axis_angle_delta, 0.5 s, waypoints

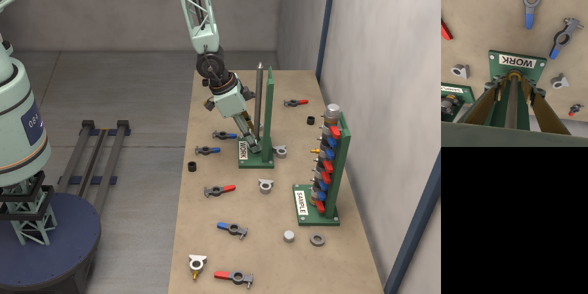R 875 -1 58, 43 0 -90, -1 100 0, 44. Base. Camera 777 -1170 977, -1 78 -63, 100 1 -1

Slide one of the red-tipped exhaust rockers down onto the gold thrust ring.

position: -5.9 0.6 2.6; rotation: -0.01 1.00 0.00 9.9; gripper: 8.4
base: 0.0 0.0 0.0
